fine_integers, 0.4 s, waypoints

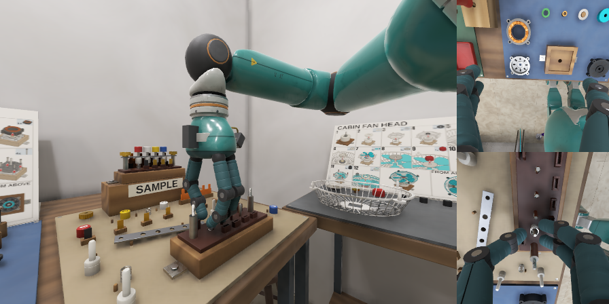R 366 -236 56, 0 0 -100, -100 -9 0, 15, tips 0 -17 145, 12 15 147, -12 16 147. L 423 285 272, 0 0 -100, 0 -100 0, 126, tips 0 75 145, 12 -74 147, -12 -74 147. Base. Head -46 1. Camera 159 -65 158, 70 -72 -2, -72 -70 0
36637,-23649,5639,-23198,21184,43,1498,0,-1662,14547,1152,1529,14656,-1151,1562,14693,42348,28537,27170,31415,-3,-4,12610,0,7514,14544,1151,-7404,14655,-1152,-7404,14655,0,0,0,-8012,230

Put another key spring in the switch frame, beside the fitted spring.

36666,-23333,9181,-24633,19499,40,1526,0,-1675,14545,1152,1549,14652,-1151,1584,14689,42348,28538,27170,31416,-3,-4,12610,0,7515,14544,1151,-7404,14656,-1151,-7404,14655,4,-16,-2,-7988,248
